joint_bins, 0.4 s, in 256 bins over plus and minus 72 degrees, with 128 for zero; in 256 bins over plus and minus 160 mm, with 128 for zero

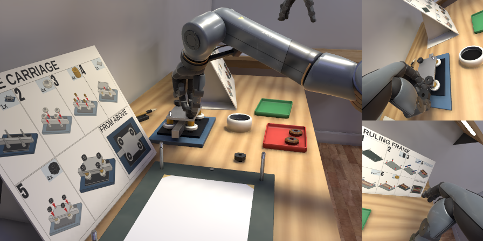R joints 38 53 -32 133 40 -98 62, 529 -144 293, 0 0 -100, 100 0 0, 96, tips 17 -13 122, 29 106 123, 6 107 125, -18 107 121. L joints -2 40 17 104 60 -78 -30, 499 454 108, -1 0 -100, -89 45 1, 20, tips 16 -29 123, 25 -64 125, 6 -66 124, -13 -41 58. Torso joints 702. Camera -95 1139 395, 64 -69 -34, -74 -68 0

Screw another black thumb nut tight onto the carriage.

128 128 128 128 128 128 128 255 128 128 128 128 128 128 128 128 128 128 128 128 146 123 113 113 99 138 161 13 128 128 128 128 128 128 128 128 128 128 128 128 128
